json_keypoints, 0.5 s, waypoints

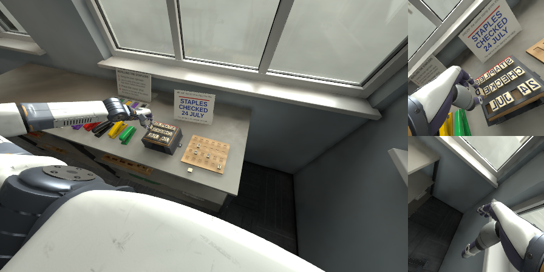R 346 -471 304, 0 0 -100, 100 0 0, 96, tips 15 -12 123, 21 106 124, 4 106 125, -13 107 122, -28 104 102. L 459 482 125, 1 0 -100, -100 -6 -1, 9, tips 16 -29 124, 16 -62 126, 7 -44 67, -10 -41 59, -21 -41 54. Base. Head 22 53. Camera 119 28 675, 56 23 -80, 38 -93 0
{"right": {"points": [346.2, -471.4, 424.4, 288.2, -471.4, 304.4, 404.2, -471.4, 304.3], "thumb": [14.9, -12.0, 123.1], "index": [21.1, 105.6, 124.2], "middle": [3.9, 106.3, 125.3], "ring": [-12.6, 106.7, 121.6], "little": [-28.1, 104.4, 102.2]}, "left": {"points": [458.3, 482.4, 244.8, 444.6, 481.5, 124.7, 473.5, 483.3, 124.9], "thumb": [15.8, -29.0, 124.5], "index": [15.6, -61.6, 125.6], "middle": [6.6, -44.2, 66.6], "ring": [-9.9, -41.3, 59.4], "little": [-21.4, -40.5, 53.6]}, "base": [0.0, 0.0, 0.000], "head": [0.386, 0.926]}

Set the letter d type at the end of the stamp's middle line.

{"right": {"points": [346.3, -471.4, 424.4, 288.3, -471.3, 304.4, 404.3, -471.3, 304.4]}, "left": {"points": [459.5, 482.2, 229.3, 449.2, 481.8, 109.3, 469.2, 482.9, 109.2], "thumb": [16.6, -36.7, 122.6], "index": [16.6, -54.7, 123.6], "middle": [6.5, -44.2, 66.5], "ring": [-10.0, -41.5, 59.3], "little": [-21.0, -40.5, 53.5]}, "base": [0.0, -0.1, 0.000]}
